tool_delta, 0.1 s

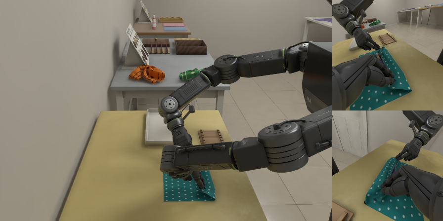R 107 626 1060, 47 88 2, 3 0 -100, 0, tips 14 32 106, 21 39 105, 7 40 107, -8 36 48, -19 35 43. L 114 626 882, 48 88 2, 4 0 -100, 0, tips 13 -31 106, 20 -40 105, 7 -40 107, -9 -36 48, -18 -35 44. Base. Camera 663, 0 39 92, 100 -1 0

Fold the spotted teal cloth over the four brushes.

R488500499500503500500t500513496i497494497m498494497r500500500l501499500 L487499499500503500501t500487496i499503499m498507496r500501499l500500500 B500500500
